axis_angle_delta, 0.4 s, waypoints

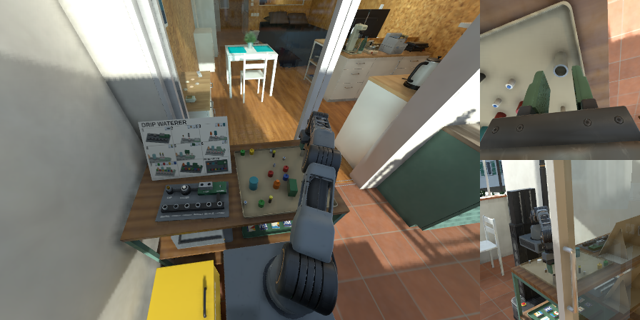R 646 -295 83, 10 -2 -99, -12 -99 1, 34. Base. Head -7 47. Camera 19 157 693, 68 -8 -73, -12 -99 0

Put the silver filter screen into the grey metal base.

position: 0.3 -0.2 -3.8; rotation: -0.09 -1.00 0.00 0.5
base: 0.0 0.0 0.0
